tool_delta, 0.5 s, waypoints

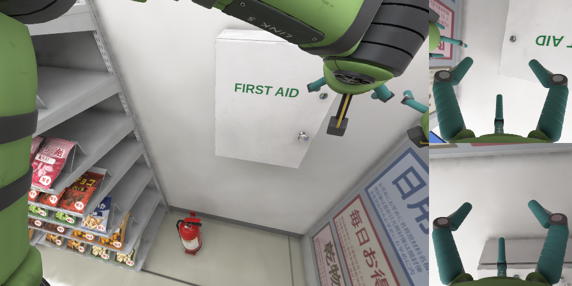R 523 195 361, 53 0 85, 42 87 -27, 102. L 272 137 341, 55 44 71, -79 55 27, 102. Camera 408, 0 68 73, 100 0 0

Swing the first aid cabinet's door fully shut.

done
